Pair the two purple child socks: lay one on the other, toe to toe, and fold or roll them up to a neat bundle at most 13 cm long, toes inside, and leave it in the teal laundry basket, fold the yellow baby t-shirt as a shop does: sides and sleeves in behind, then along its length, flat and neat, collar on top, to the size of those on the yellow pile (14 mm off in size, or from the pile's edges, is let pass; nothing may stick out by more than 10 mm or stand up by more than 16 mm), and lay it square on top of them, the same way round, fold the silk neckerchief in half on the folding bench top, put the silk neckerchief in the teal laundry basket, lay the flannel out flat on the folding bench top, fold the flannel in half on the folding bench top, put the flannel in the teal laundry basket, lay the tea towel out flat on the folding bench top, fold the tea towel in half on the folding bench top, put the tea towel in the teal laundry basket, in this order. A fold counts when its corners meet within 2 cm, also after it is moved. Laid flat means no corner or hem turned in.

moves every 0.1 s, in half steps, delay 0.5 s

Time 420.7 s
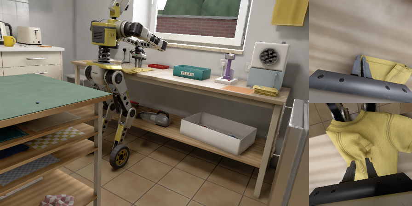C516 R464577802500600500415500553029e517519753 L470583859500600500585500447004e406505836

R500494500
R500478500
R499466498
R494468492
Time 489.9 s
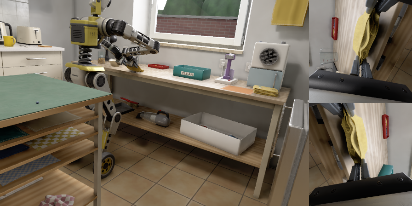C516 R469568779539568562536426557006e503517700 L443568795539568562464573443007e364509799

R512472521470500517500 L514470522470500517500
R514470520473502518500 L514470522472500516500
R513468518476502515500 L510468518475500516500
R509466516478500514500 L510464515478500514500
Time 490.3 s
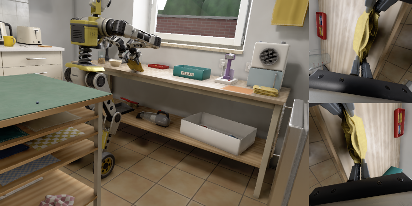C516 R471562783530583547544444570006e504508704 L445562799529583547455556430007e364501800

R508462512479500512500 L508462512479500512500
R508458509481500511500 L506458510482500513500
R506454510483500511500 L505456509483500511500
R505454509485500510500 L506456508485500510500
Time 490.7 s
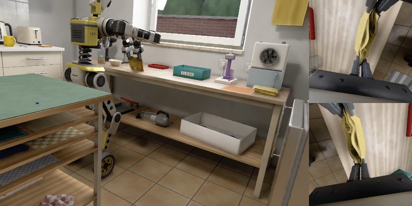C516 R474555787518594529551466579006e501503710 L448556803518594529450534420007e368496799

R502456506488500508500 L504456507488500508500
R500458503491500505500 L500458503490500506500
R489458496493504504500 L490458501493502504500e502474499
R478460493494506502500 L482460497495506504500
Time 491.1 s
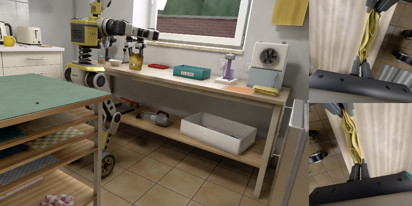C516 R476547790509599514553483583006e497498716 L450547806509599514447517417007e374492798

R474468491495506504500 L477466498497508503500
R476476494497506503500 L480476498497506503500
R489488496 L487488500
R496496498
